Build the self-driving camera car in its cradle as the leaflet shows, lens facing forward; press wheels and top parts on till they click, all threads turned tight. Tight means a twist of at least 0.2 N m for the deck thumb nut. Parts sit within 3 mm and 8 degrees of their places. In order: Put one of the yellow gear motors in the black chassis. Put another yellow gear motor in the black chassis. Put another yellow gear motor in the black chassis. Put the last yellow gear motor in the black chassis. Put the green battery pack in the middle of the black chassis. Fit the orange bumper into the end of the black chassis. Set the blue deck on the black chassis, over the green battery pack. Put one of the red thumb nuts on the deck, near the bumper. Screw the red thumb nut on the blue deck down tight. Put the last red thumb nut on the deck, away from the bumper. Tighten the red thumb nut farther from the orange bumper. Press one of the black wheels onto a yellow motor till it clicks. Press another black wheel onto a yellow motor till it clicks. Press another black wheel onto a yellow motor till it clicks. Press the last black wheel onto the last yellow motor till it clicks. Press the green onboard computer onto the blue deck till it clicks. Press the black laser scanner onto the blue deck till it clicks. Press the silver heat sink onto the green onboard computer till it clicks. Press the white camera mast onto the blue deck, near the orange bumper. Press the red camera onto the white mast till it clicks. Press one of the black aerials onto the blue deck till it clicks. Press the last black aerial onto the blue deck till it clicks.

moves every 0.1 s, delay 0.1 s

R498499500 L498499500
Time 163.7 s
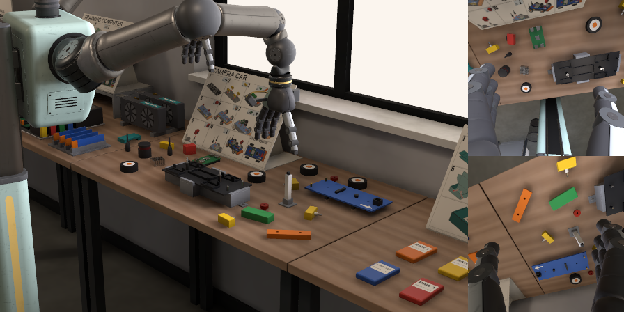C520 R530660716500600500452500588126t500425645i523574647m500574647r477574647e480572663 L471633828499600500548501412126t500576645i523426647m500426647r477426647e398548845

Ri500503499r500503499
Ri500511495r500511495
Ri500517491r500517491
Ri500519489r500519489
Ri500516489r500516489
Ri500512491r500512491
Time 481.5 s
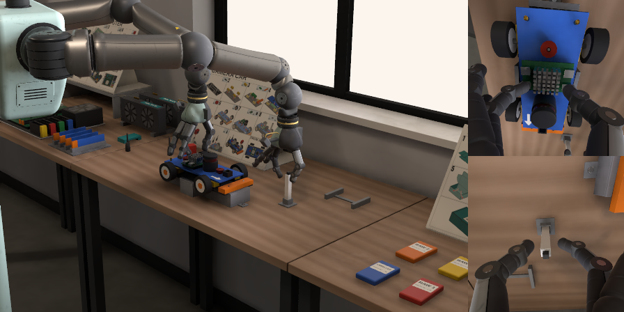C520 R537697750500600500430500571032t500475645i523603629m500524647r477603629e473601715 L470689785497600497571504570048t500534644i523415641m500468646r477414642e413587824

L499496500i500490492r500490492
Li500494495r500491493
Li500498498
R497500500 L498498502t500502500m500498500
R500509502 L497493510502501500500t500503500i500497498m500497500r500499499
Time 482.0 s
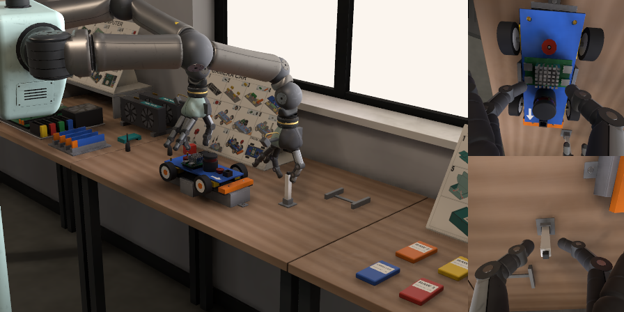C520 R537697750500600500430500571032t500475645i523603629m500524647r477603629e473601715 L470686785497600497571505570052t500536645i523401633m500466646r477398630e413586824

R503518504 L495490521503502501500i500496496
R501520504 L493497535505504501500i500497497
R498517502 L492504545507505502500
R497510499 L491509548508506503500
R497503498500500499500 L491511549508506503500r500498498e497499506
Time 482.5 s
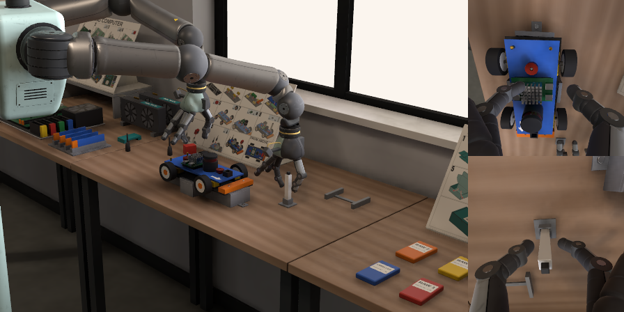C520 R539705751500600500430500571032t500475645i523603629m500524647r477603629e469611723 L467685799495600505575501566057t500538645i523398629m500464646r477399631e411583828

L491512548508506502500
L492511548508505502500
L492512549508505503500
L491513549508506504500
L491512547507506504500
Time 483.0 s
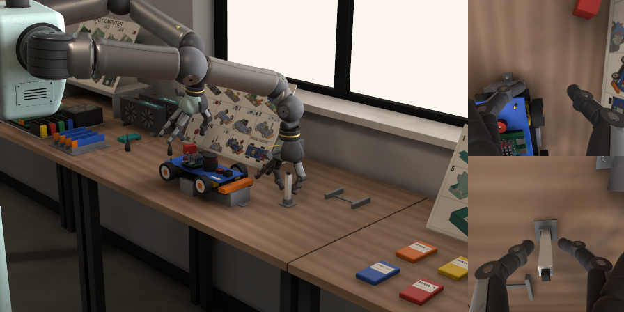C520 R539706751500600500430500571032t500475645i523603629m500524647r477603629e469612723 L463691826490598520582496557057t500538645i523398629m500464646r477399631e409583833

L492511547507505503500
L492512547508505503500e499516506
R496498499 L491512545508505503500e500519505
L492513541506504503500e500519504
L494513536505504503500e500521504
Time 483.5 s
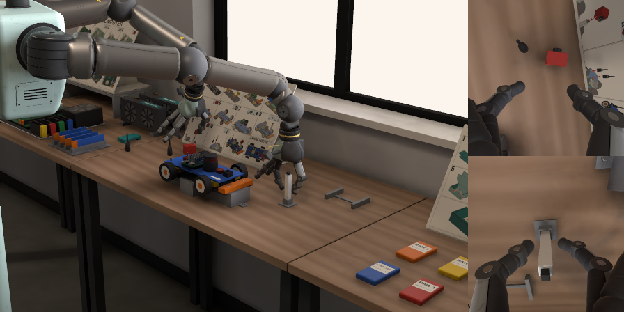C520 R539706751500600500430500571032t500475645i523603629m500524647r477603629e469612723 L459699852486593534588496548057t500538645i523398629m500464646r477399631e408589837

L495516523504503502500e502522500
L496516511503501501500e504520496
L498510503
hold
hold
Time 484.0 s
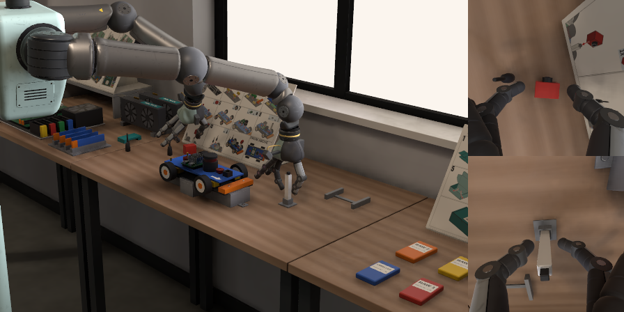C520 R539706751500600500430500571032t500475645i523603629m500524647r477603629e469612723 L457706864484590540590496544057t500538645i523398629m500464646r477399631e408598838

hold
hold
hold
R496498499
L499499499
hold
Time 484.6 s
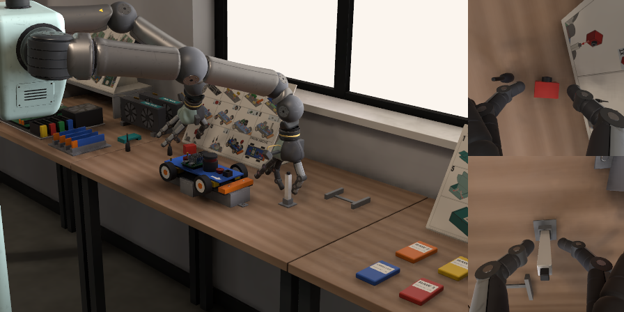C520 R539706751500600500430500571032t500475645i523603629m500524647r477603629e469612723 L457706864485590540590496544057t500538645i523398629m500464646r477399631e408598838

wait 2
Rt500504500m500497500
Rt500506500m500495500
Rm500495500
Rt500506500m500495500
Rt500506500m500495500
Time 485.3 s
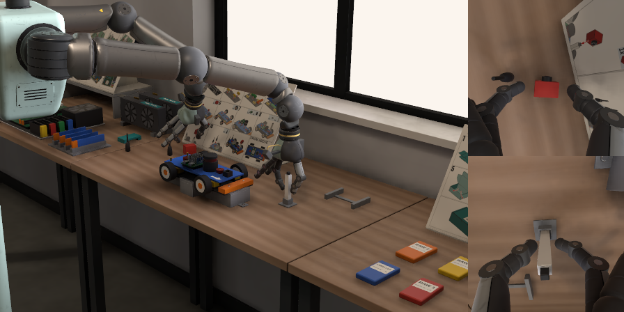C520 R539706751500600500430500571022t500480645i523603629m500519647r477603629e469611723 L457706864485590540590496544057t500538645i523398629m500464646r477399631e408598837

Rt500506500m500495500
Rt500506500m500495500
Rt500506500m500495500
Rt500501499m500498499r500499501
Rt500512494i500497503m500480490r500497502
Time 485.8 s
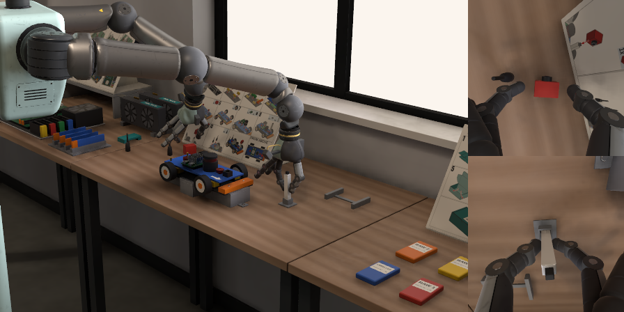C520 R539706751500600500430500571011t500486646i523603629m500515647r477603629e469611723 L457706864485590540590496544057t500538645i523398629m500464646r477399631e408598837

Rt500524486i500494505m500463477r500495504
Rt500531480i500494505m500455467r500494505
Ri500494505m500456468r500494505
Rt500530482i500494505r500494505
Rt500529482i500494505r500493505
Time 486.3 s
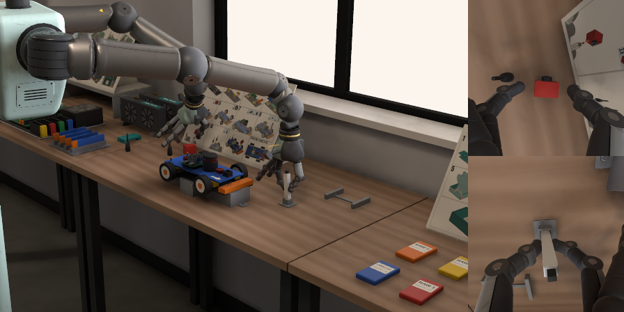C520 R539706751500600500430500571007t500488644i523596635m500513646r477596635e469611723 L457706864484590540590496544057t500538645i523398629m500464646r477399631e408598837

Ri500493505r500493504
Ri500496503r500493504
R495492499r500493504
R495480499i500499501r500493504
R490470500500495500500r500493504
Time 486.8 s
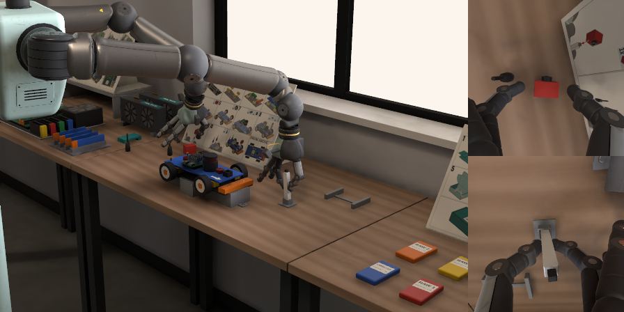C520 R538704751501600500430500571007t500488644i523590640m500513646r477585641e469610723 L457706864484590540590496544057t500538645i523398629m500464646r477399631e408598837

R480464502500487500500
R473466504500480501500r500496502
R470477504499476501500
R469487505499474502500
R471489507499473502500e500483492
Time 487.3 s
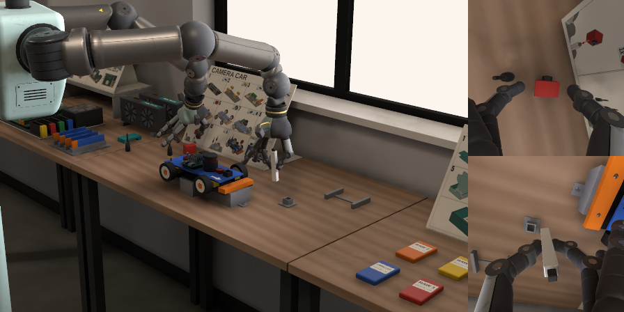C520 R527689753501600499411501545007t500488644i523589640m500513646r477579645e474593707 L457706863484590540590496544057t500538645i523398629m500464646r477399631e408598837

R473490506500474502500e499484496
R474491505500474502500e498484498
R474492505500475501500e498487499
R475491505500475501500e498489500
R476491505500474502500e498491501
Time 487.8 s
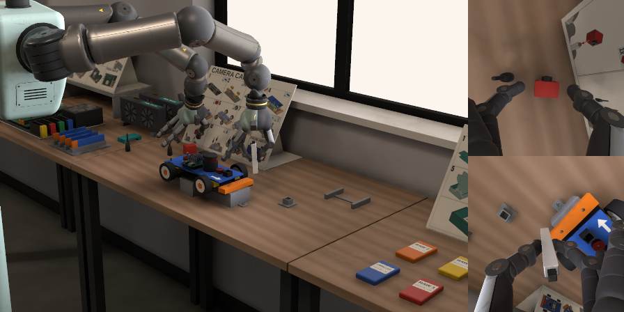C520 R514685756499600498400499497007t500488644i523589640m500513646r477578645e474583702 L457706864484590540590496544057t500538645i523398629m500464646r477399631e408598837

R476492505500474502500e499495500
R476492505500475502500e500499499
R476491505500475502500e499496501
R476493505500475502500e498493503
R476495505500475501500e498493504
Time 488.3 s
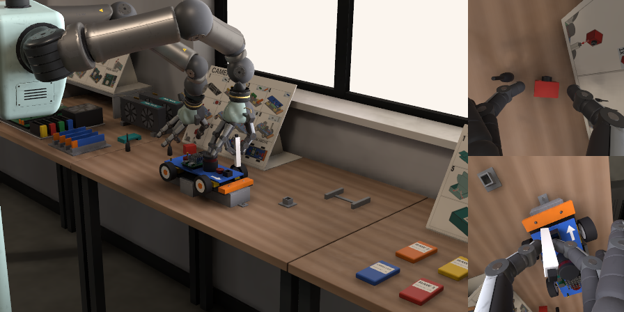C520 R501681759497600497413496450007t500488644i523589640m500513646r477578645e473578699 L457706864484590540590496544057t500538645i523398629m500464646r477399631e408598837

R481501504500480501500e499498504
R489509502500489501500e500503506
R495510500500496501500 L499499500
R498505500
hold
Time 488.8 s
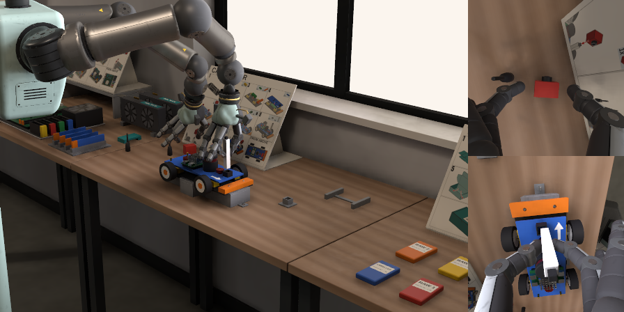C520 R495683760496600496429494430007t500488644i523589640m500513646r477578645e473577701 L457706864484590540590496544057t500538645i523398629m500464646r477399631e408598837

R498499500
hold
hold
hold
R501500500
hold
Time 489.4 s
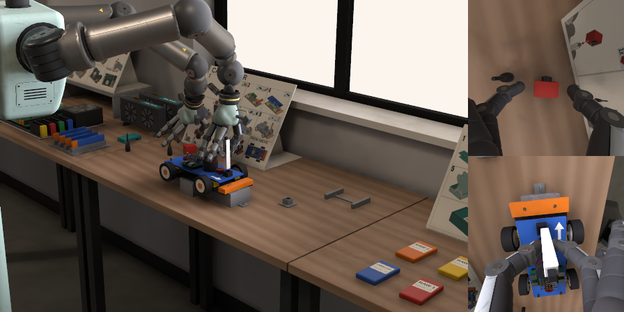C520 R495683761496600496428494430007t500488644i523589640m500513646r477578645e473577701 L457706864485590540590496544057t500538645i523398629m500464646r477399631e408598837

hold
R499502503499500500500t500528483m500456467r500499500
R499505506497500500500
R499507505
R499506502
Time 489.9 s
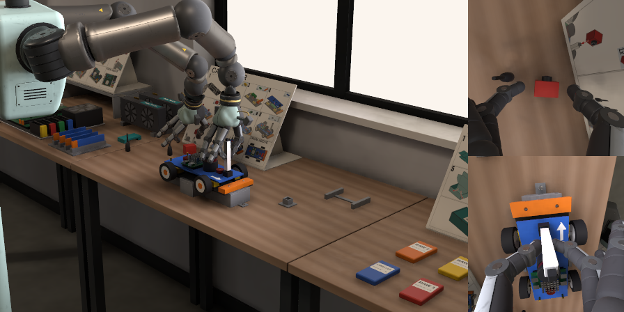C520 R495685762496600493428492431007t500488644i523589640m500513646r477577645e473578704 L457706864485590540590496544057t500538645i523398629m500464646r477399631e408598837

R499504499
hold
hold
hold
hold
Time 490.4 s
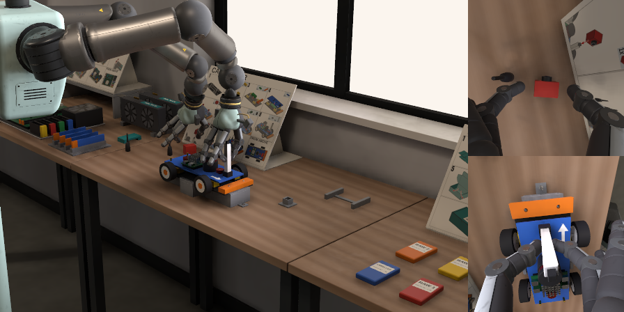C520 R495687762496600493428492431007t500488644i523589640m500513646r477577645e473580706 L457706864484590540590496544057t500538645i523398629m500464646r477399631e408598837

R499501500
R499505500
R499507500
R499507500
R499507500
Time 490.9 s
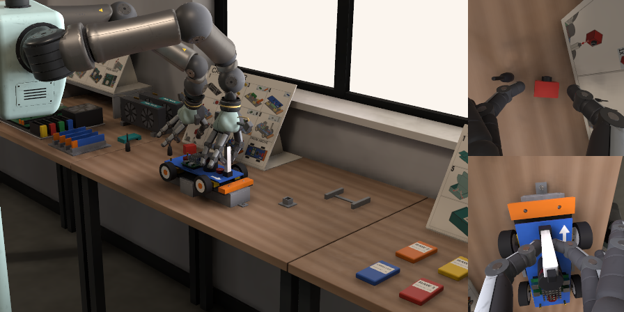C520 R495690762496600493428492431007t500489643i523589640m500513646r477577645e473581706 L457706864485590540590496544057t500538645i523398629m500464646r477399631e408598837

R499508500
R499509499e502513502
R499508499e502513501
R499501499t500529483m500456469e501506500
R499495499
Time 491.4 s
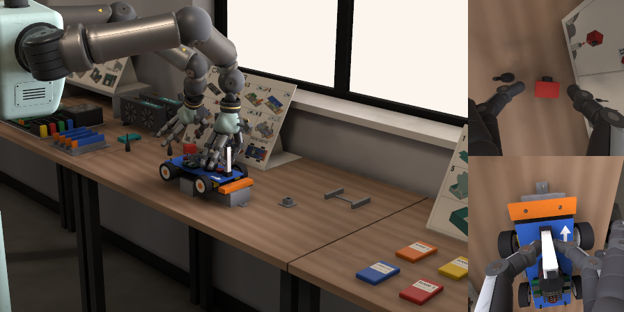C520 R495690762496600493428492431007t500489643i523589640m500513645r477577645e473584706 L457706864485590540590496544057t500538645i523398629m500464646r477399631e408598837

R499495499
hold
R498496500500500499500
hold
R499496501t500523487m500464478
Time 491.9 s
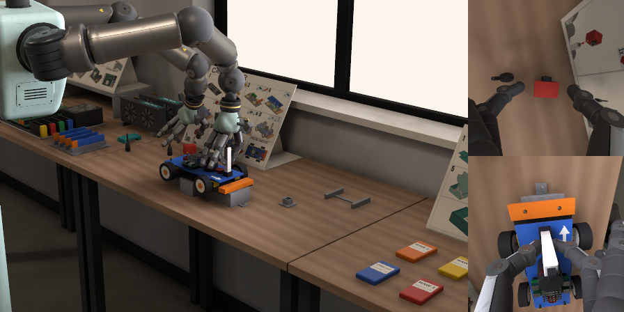C520 R495690762496600493428492431007t500488644i523589640m500513646r477577645e474583705 L457706864484590540590496544057t500538645i523398629m500464646r477399631e408598837

R499497501t500508497m500487495
R499497500500501500500t500499500m500499500
R499498500m500500499
R499499500500500500500t500499499m500500499
R498500500
Rt500497499m500501499
R499496500t500492501i500505497m500505500r500508496
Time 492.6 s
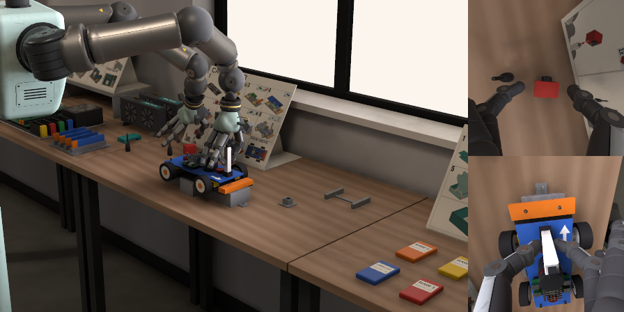C520 R495689762496600493428492431013t500486644i523589640m500516646r477577645e474583705 L457706864485590540590496544057t500538645i523398629m500464646r477399631e408598837

R499490500t500492501i500507495m500506500r500516491
R498482499i500509493m500504500r500517490
R498477499r500516490
R499478500i500507494r500510493
R499484500i500507494m500499501r500507495
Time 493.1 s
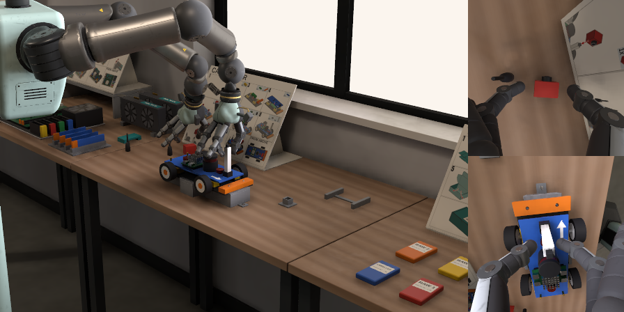C520 R495681762496600493428493431025t500478644i523596635m500521646r477597634e473580704 L457706864484590540590496544057t500538645i523398629m500464646r477399631e408598837

R499491499i500507494
Ri500504496
Rr500502498
hold
R499498498 L498498500
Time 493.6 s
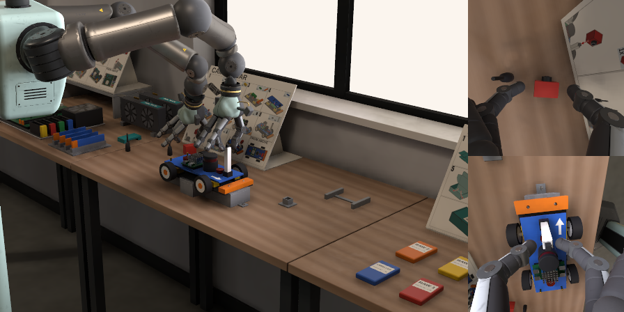C520 R495678762496600493428492431025t500478644i523602630m500521647r477601631e473577703 L457706864484590540590496544057t500538645i523398629m500464646r477399631e408598837

R500494491500501499500 L498490500501500498500
R503490480501501499500 L498485499502500496500
R506494466502500499500 L498496499
R508502455502500499500 L498510499
R510508452502500499500 L500510499500500499500
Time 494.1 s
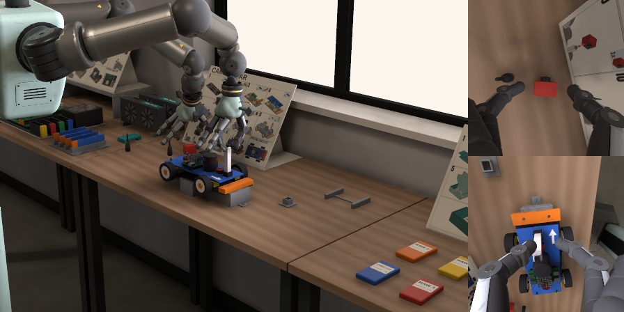C520 R497676751497600495428495431025t500478644i523602629m500521647r477601631e473576694 L457704864488590541590492544057t500538645i523398629m500464646r477399631e406595840

R510510451502500499500
R509510453503500499500e495505459
R508510455502500498500
R507508461502500498500e494513466
R505506470e495515474
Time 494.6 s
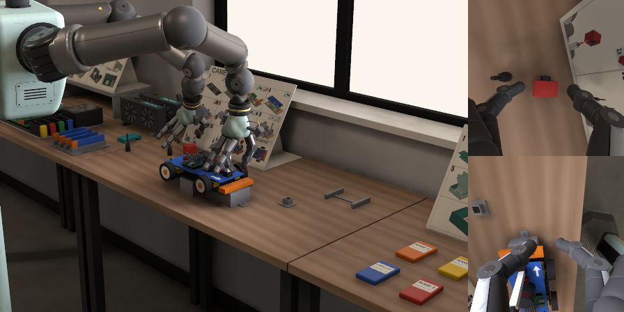C520 R504682726500600499428499431025t500478644i523602629m500521647r477601631e471578669 L457706863488590541589491544057t500538645i523398629m500464646r477399631e406597840

R503503483
hold
hold
hold
R498499500
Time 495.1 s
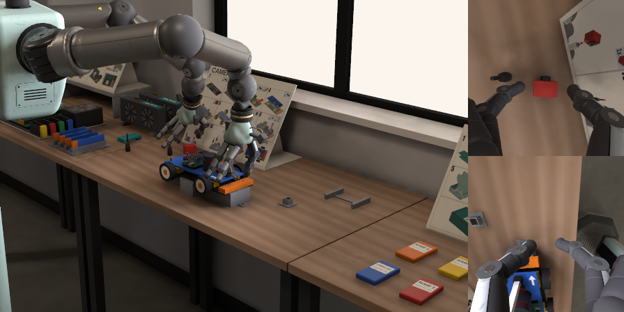C520 R505683720500600500428500431025t500478644i523602629m500521647r477601631e469582662 L457706864488590541589491544057t500538645i523398629m500464646r477399631e406597840

hold
L499502499t500497500m500503500r500498498
L501509499t500495500m500505500e503516496
L501515499e504522495
L499518499t500495500m500505500
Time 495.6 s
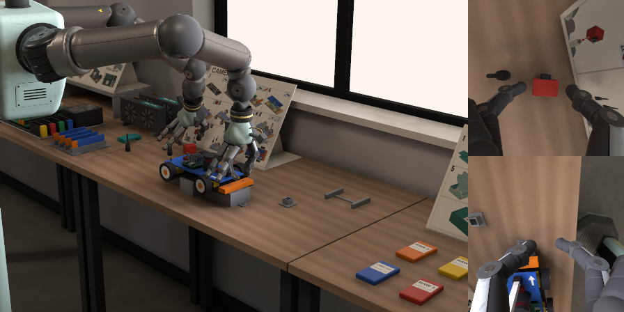C520 R505683720500600500427500431025t500478644i523602629m500521647r477601631e469582661 L458709863488590541589492544052t500536645i523398629m500467646r477400631e407599839

L499515499500501500500t500495500m500505500
L499509500t500495500m500505500
L498505500500500500500t500495500m500505500
Lt500495500m500505500
Lt500495500m500505500
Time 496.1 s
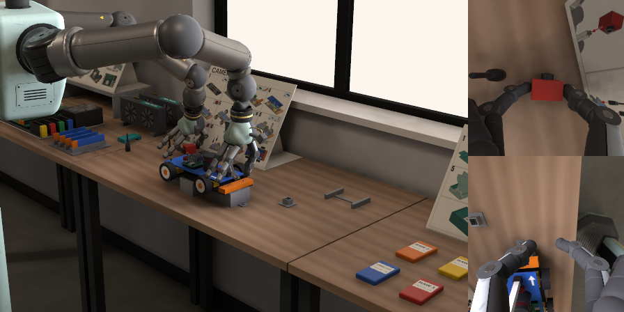C520 R505684720500600500428500431025t500478644i523602629m500521647r477601631e469582661 L458715863488590541590492544039t500530645i523398629m500473646r477400631e408605837

Lt500498499i500501501m500503499r500498498
Lt500497499i500505504m500505499r500501500
L499494500i500506505r500502502
L499486500t500496500i500506505m500506499r500502501
L498480500i500505504
L498479500t500496499i500505504r500500499
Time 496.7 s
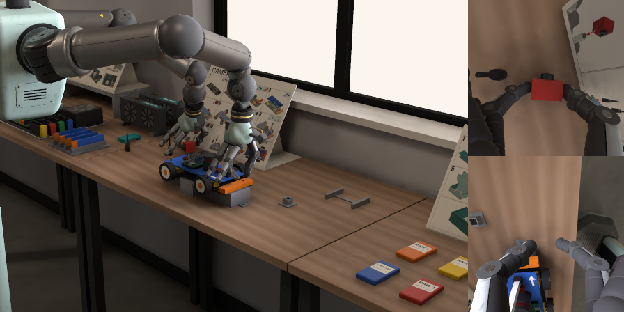C520 R505684720500600500428500431025t500478644i523602629m500521647r477601631e469582661 L458711863488590541590492544037t500529645i523404634m500474647r477404635e407603838

L499484500
hold
L498498501
hold
L498499500
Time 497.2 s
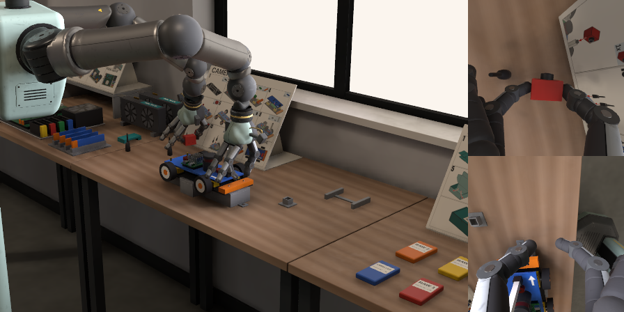C520 R505684720500600500428500431025t500478644i523602629m500521647r477601631e469582661 L458706863488590541590492544037t500528645i523408637m500474647r477408638e406599840

L500496495500497498500t500489497m500518494r500496497
L503492488499491495500t500478492i500501500m500534485r500497497
L505487479498485492500t500467485i500503502m500547472r500499499
L507483473497479489500t500466485i500506503m500547472r500501501
L509480469496476487500i500507504m500547472r500501501
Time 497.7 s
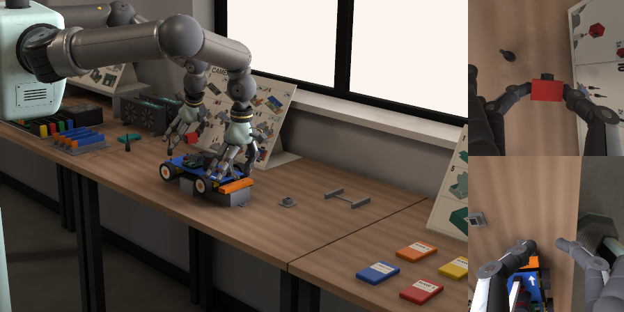C520 R505684720500600500428500431025t500478644i523602629m500521647r477601631e469582661 L461702856490592538580485558033t500527644i523410639m500476646r477409639e406597840

L509480468496475487500i500507504e502489496
L509480469495475488500i500507504r500501500e504485492
L510481468495474489500e505484489
L509483469495474490500e504490491
L509483470494474490500i500503501r500505503e502490494
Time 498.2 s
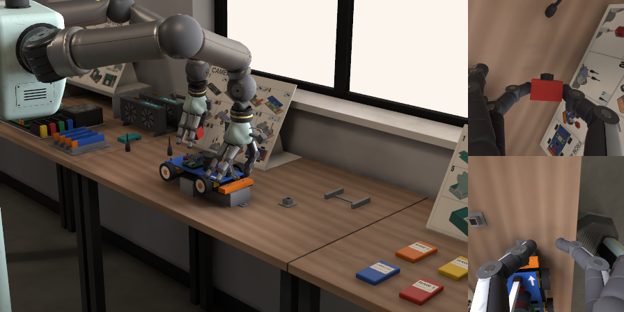C520 R505683720500600500428500431025t500478644i523602629m500521647r477601631e469582662 L467692838496596527539476589033t500526644i523420644m500476646r477412640e407590838

L507486472494474491500r500507504e502492494
L508486473494474491500e502490493
L508488474493474492500e502496495
L507490475493473493500r500503501e501502498
L507491475493473493500e502505498
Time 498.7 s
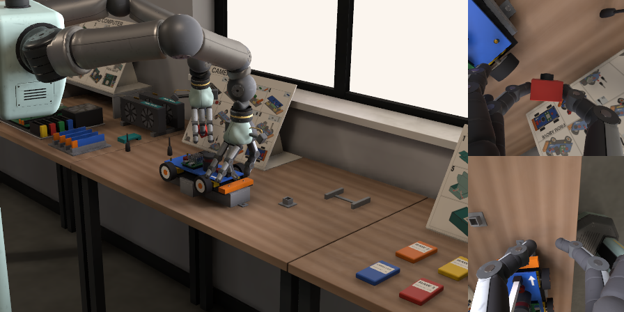C520 R505684720500600500428500431025t500478644i523602629m500521647r477601631e469582662 L472685822501599515487485598033t500526644i523422645m500476646r477418644e407585836

L506491475493473494500r500503501e502500496
L506491476492473494500e502498496
L507490476492474495500
L507490476492474496500
L506491475491473496500
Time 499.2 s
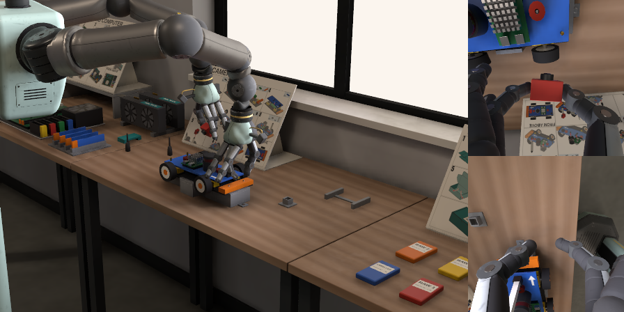C520 R505684720500600500428500431025t500478644i523602629m500521647r477601631e469582662 L477680808507600504440501580033t500526644i523422645m500476646r477421645e408585835

L507491475491473496500e502500496
L507491476491473497500e503499494
L506490475491474498500e503504495
L506490475490474499500e503507496
L507491475489474499500
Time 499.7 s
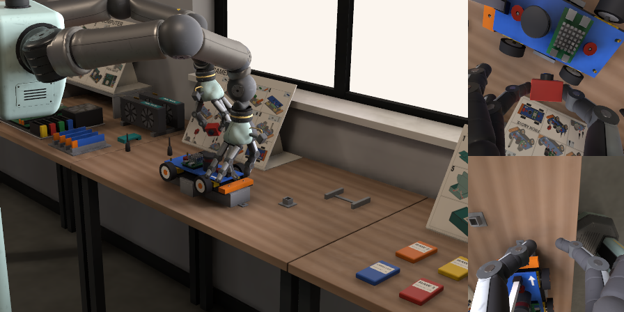C520 R505684720500600500428500431025t500478644i523602629m500521647r477601631e469582662 L482676794513599493409515539033t500526644i523422645m500476646r477421645e409586834

L507491475489473500500
L507491476489473500500
L507491476489474501500
L506491475489474502500
L506491475489474502500
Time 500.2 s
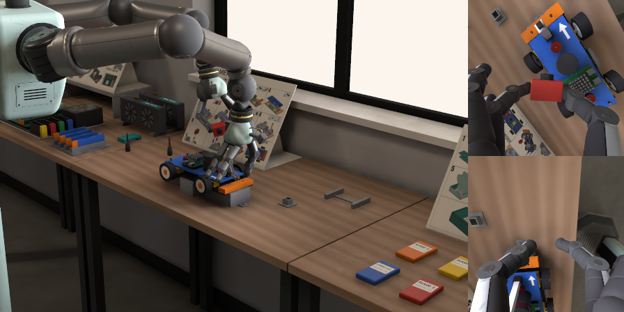C520 R505684720500600500428500431025t500478644i523602629m500521647r477601631e469582662 L487671780519596481402516486033t500526644i523422645m500476646r477421645e410591832

L507491475488475502500
L507491475487475503500
L507492476488476504500e505509490
L506494476488476505500e506511489
L504500480490480504500e504520490
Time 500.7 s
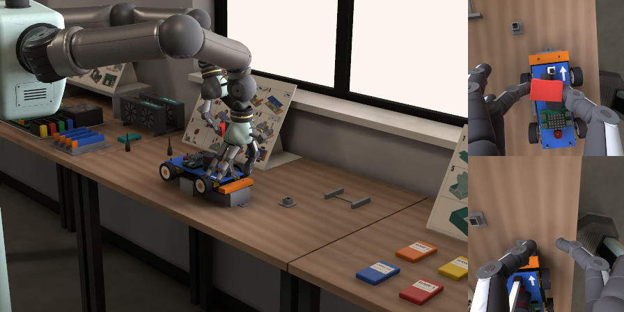C520 R505684720500600500428500431025t500478644i523602629m500521647r477601631e469582662 L492667766524592470420502440033t500526644i523422645m500476646r477421645e412597828

L502509489494488502500e503524492
L500510496497495501500e501519494
L498505500
hold
hold
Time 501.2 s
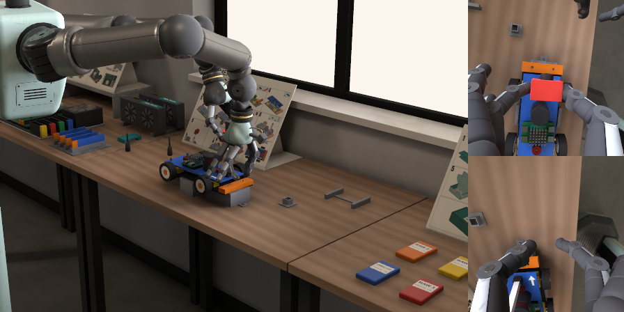C520 R505684720500600500428500431025t500478644i523602629m500521647r477601631e470582662 L493670762526591467430494429033t500526644i523422645m500476646r477421645e413606825

hold
hold
L499503500499500500500
L498507499498500500500
L498508499
